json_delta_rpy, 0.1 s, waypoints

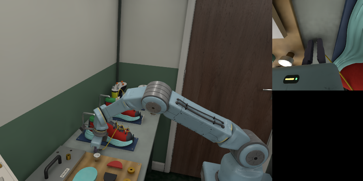R 709 -54 14, 16 2 -99, 17 -99 0, 11. Camera 367 722 630, 19 -92 -33, -97 -22 7

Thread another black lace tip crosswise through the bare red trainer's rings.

{"arm": {"position": {"x": 0.7, "y": 0.0, "z": 0.2}, "rotation": {"roll": 0.0, "pitch": -0.3, "yaw": -0.1}, "grip": 0.19}}
